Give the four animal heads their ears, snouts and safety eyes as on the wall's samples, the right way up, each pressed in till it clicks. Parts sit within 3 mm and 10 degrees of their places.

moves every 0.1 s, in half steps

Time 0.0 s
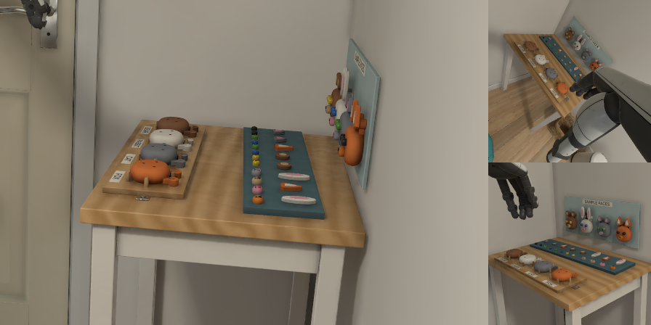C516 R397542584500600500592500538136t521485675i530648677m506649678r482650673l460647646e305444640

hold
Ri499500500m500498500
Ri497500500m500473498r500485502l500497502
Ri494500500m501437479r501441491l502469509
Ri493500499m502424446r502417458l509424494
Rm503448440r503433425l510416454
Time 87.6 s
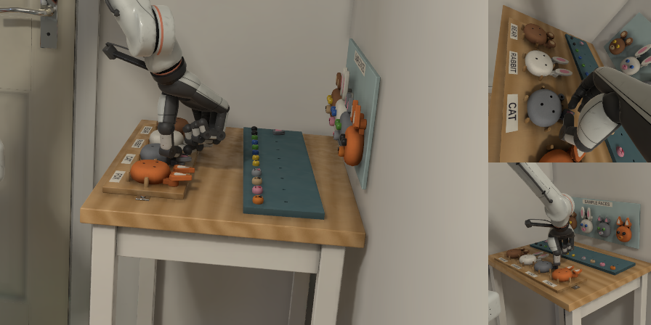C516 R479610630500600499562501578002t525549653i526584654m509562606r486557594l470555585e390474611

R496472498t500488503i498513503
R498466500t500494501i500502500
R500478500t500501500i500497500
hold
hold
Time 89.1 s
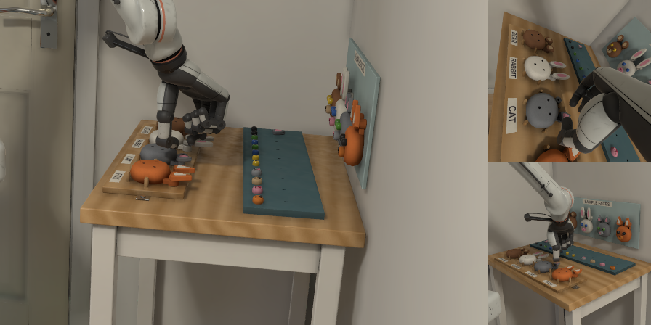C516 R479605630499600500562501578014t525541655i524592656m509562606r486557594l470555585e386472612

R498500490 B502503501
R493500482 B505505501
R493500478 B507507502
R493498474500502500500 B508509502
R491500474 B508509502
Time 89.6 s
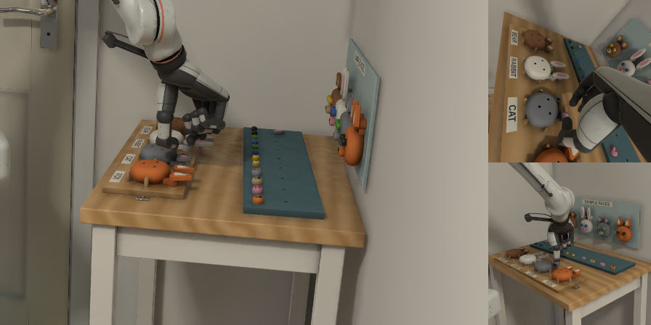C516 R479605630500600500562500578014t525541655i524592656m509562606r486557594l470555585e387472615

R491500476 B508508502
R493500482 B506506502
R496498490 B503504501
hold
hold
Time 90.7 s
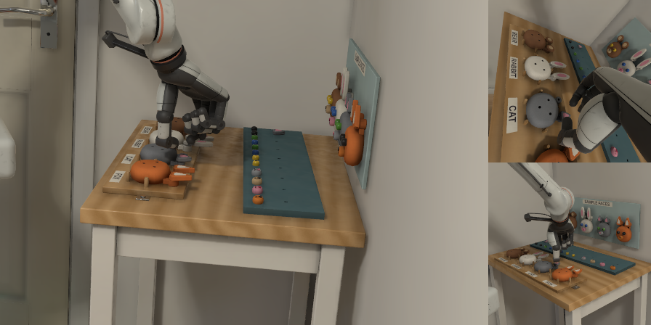C516 R479605630499600500561501579014t525541655i524592656m509562606r486557594l470555585e388472618

R521486537500478498500
R536486557500474498500
R545492573500476498500
R551496582500476498500
R551498584502476498500
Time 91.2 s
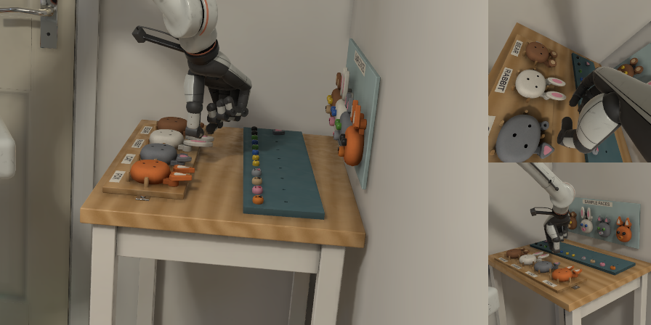C516 R490603648501600499541501591014t525541655i524592656m509562606r486557594l470555585e397475621

R553498588502474496500
R553498588502474496500
R553498588502476496500
R553498584502476496500
R553498586502476496500
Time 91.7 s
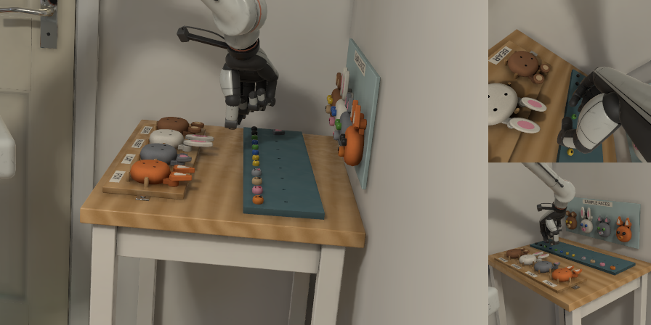C516 R505603673503600499517501598014t525541655i524592656m509562606r486557594l470555585e413484628

R551498586504476496500
R551498586504476496500
R553498584502476496500
R553500584502476496500
R553502586502476496500
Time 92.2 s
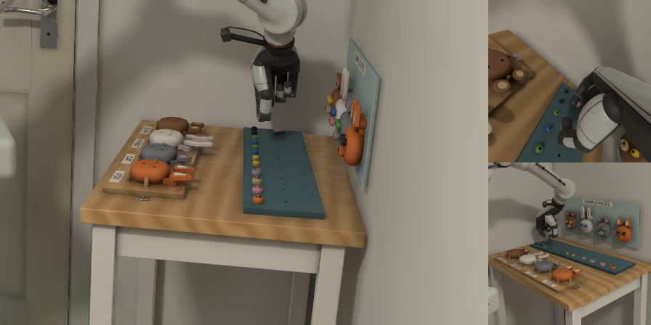C516 R520603697505600500494501600014t525541655i524592656m509562606r486557594l470555585e429499639

R549510578502476496500
R542520571502476496500
R530528545502476498500
R517528523504478498500
R506518508504486496500
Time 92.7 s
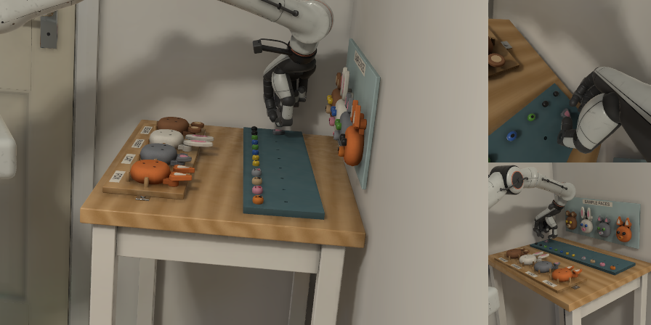C516 R529609710506600502472500596014t525541655i524592656m509562606r486557594l470555585e442523648

hold
hold
hold
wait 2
R500496498
hold
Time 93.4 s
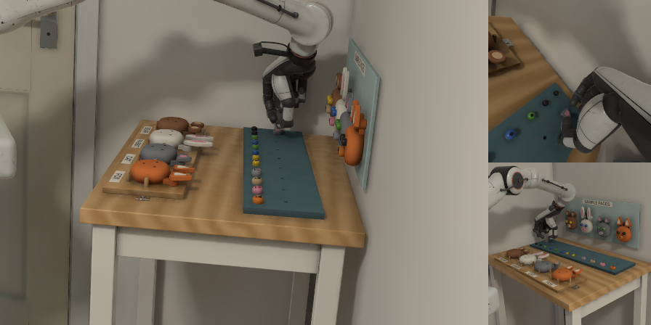C516 R529609710507600502471500596014t525541655i524592656m509562606r486557594l470555585e442524648

hold
R498498498
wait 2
R498502504
R498508510
R500514510
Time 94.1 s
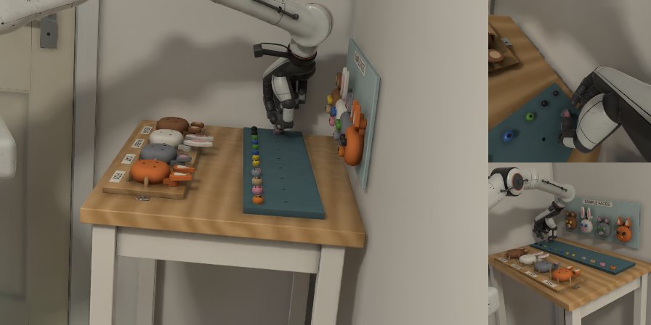C516 R529611712507600502471500596014t525541655i524592656m509562606r486557594l470555585e443525648

R500516506500498500500
R498516502
R498512500500500500500
R498506498
hold
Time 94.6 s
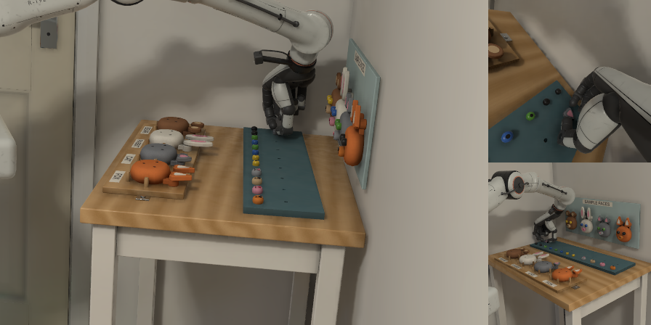C516 R529614712507600502471500596014t525541655i524592656m509562606r486557594l470555585e443528649

hold
Rt499502499i500497500
Rt500504499i501495500
Rt500504500
Rt500503500i500495500
Rt500498500i499500500
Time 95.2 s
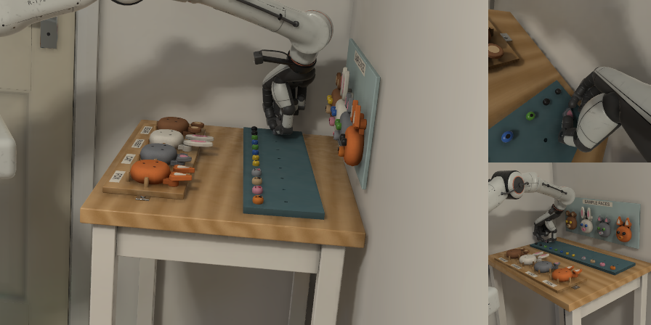C516 R529614712507600502471500596009t524545655i525588657m509562606r486557594l470555585e443527649

Rt500500499i500498499m500500498r500500499l500500499
Rt500502498i500497498m500499495r500500496l501500496
Rt500502499
R498494498t500503500i500496499m500500495r500500496l501501496
R498488498m500500495r500500496l501501496
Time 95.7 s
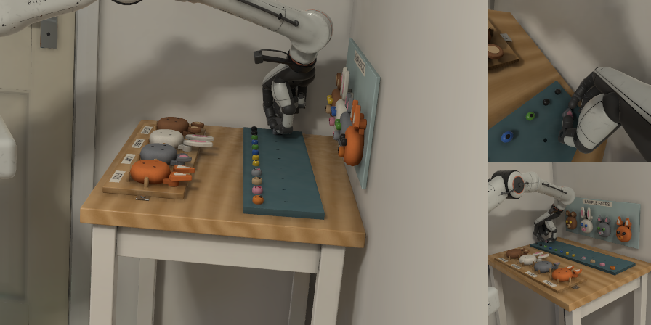C516 R529614712507600502471500596008t524545654i525586656m509561599r486557589l470556580e443527649

R500482498m500500496r500500496
R500476500t501504498m500500496r500501496l500501497
R496470498t501505498i501497499m500501496r500501496l500501497
R488462486
R479460469498502500500m500501497r499502498l500501498
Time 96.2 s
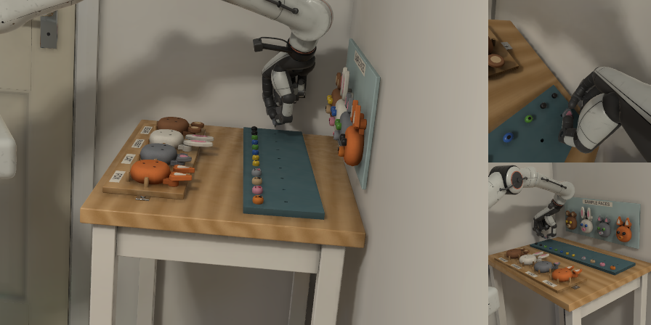C516 R528606710507600502471500596008t524545655i526586656m509562593r486558583l470558575e442523648

R462466445
R447476428498502500500
R441486416498502500500
R439494414496502502500
R439498414496502502500
